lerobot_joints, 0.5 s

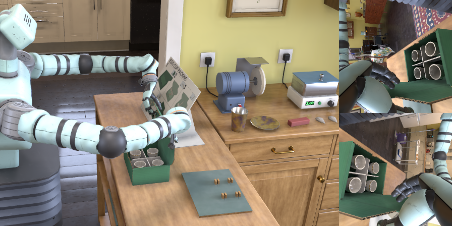R joints 81 56 -73 76 -60 69 40, 575 -124 207, 47 37 -80, -61 79 0, 45, tips 13 11 104, 18 68 105, 3 68 105. L joints 71 44 -49 70 141 -86 -87, 581 95 208, 45 -40 -80, 66 75 0, 45, tips 13 -10 104, 18 -68 105, 3 -68 105. Torso joints 288. Base. Camera 110 -1597 1106, 26 85 -46, 96 -27 5
{"right_j1.pos": 80.6, "right_j2.pos": 56.4, "right_j3.pos": -73.4, "right_j4.pos": 75.6, "right_j5.pos": -60.5, "right_j6.pos": 69.1, "right_j7.pos": 40.0, "right_grip.pos": 56, "right_thumb_x.pos": 12.7, "right_thumb_y.pos": 10.7, "right_thumb_z.pos": 104.5, "right_index_x.pos": 17.6, "right_index_y.pos": 68.0, "right_index_z.pos": 105.1, "right_middle_x.pos": 3.0, "right_middle_y.pos": 68.2, "right_middle_z.pos": 105.2, "left_j1.pos": 71.0, "left_j2.pos": 43.7, "left_j3.pos": -48.7, "left_j4.pos": 70.0, "left_j5.pos": 140.7, "left_j6.pos": -85.6, "left_j7.pos": -87.3, "left_grip.pos": 56, "left_thumb_x.pos": 12.6, "left_thumb_y.pos": -10.0, "left_thumb_z.pos": 104.2, "left_index_x.pos": 17.6, "left_index_y.pos": -67.9, "left_index_z.pos": 105.5, "left_middle_x.pos": 3.5, "left_middle_y.pos": -68.3, "left_middle_z.pos": 105.0, "t1.pos": 287.7, "forward.pos": 0.0, "left.pos": 0.0, "turn_left.pos": 0.0}

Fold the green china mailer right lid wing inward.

{"right_j1.pos": 79.0, "right_j2.pos": 54.7, "right_j3.pos": -74.0, "right_j4.pos": 74.2, "right_j5.pos": -61.1, "right_j6.pos": 65.8, "right_j7.pos": 41.5, "right_grip.pos": 56, "right_thumb_x.pos": 12.2, "right_thumb_y.pos": 11.2, "right_thumb_z.pos": 104.4, "right_index_x.pos": 17.6, "right_index_y.pos": 68.4, "right_index_z.pos": 105.0, "right_middle_x.pos": 3.0, "right_middle_y.pos": 68.3, "right_middle_z.pos": 105.2, "left_j1.pos": 68.8, "left_j2.pos": 42.4, "left_j3.pos": -48.7, "left_j4.pos": 69.6, "left_j5.pos": 136.9, "left_j6.pos": -81.6, "left_j7.pos": -88.2, "left_grip.pos": 56, "left_thumb_x.pos": 12.5, "left_thumb_y.pos": -10.4, "left_thumb_z.pos": 104.2, "left_index_x.pos": 17.6, "left_index_y.pos": -68.5, "left_index_z.pos": 105.4, "left_middle_x.pos": 3.5, "left_middle_y.pos": -68.4, "left_middle_z.pos": 105.0, "t1.pos": 287.7, "forward.pos": 0.1, "left.pos": 0.0, "turn_left.pos": 0.0}
